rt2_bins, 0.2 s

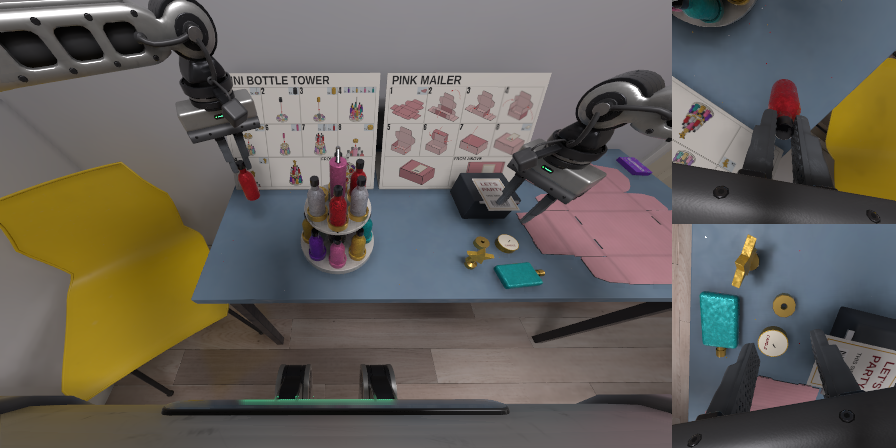R 418 -368 142, 0 0 -100, 89 45 0, 46. L 479 190 205, 0 0 -100, -46 89 0, 15. Base. Head 0 53. Camera 114 0 486, 61 0 -80, 0 -100 0

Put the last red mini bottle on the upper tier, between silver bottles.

0 128 128 128 128 128 128 149 122 93 142 128 128 128 233 128 128 128 128 128
